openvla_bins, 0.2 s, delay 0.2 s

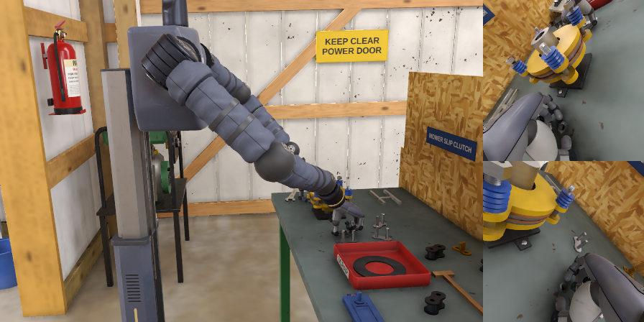R 333 235 1333, 3 97 24, 91 -13 40, 17, tips 17 24 107, 17 69 108, 7 44 74, -10 41 66, -21 39 60. L 268 166 1624, 4 97 24, -75 -13 65, 17, tips 17 -24 106, 17 -69 107, 6 -43 74, -10 -41 66, -22 -39 59. Base. Camera 553, -3 -97 -24

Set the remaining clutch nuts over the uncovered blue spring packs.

128 128 128 128 128 128 25 128 128 128 128 126 128 128 128 128 128 128 128 128 128 128 128 128 128 128 128 128 27 128 128 128 128 129 128 128 128 128 128 128 128 128 128 128 128 128 128
